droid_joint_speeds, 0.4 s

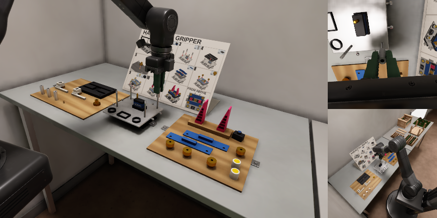R joints 22 45 79 0 55 -100, 536 -267 109, 0 0 -100, 98 -22 0, 13. Torso joints 485. Base. Camera -116 -477 399, 85 24 -47, 31 -95 7

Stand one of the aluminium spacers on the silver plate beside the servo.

[0.00, 0.04, 0.01, 0.00, -0.05, 0.00, 1.00, 0.000, 0.000, 0.000, 0.000]
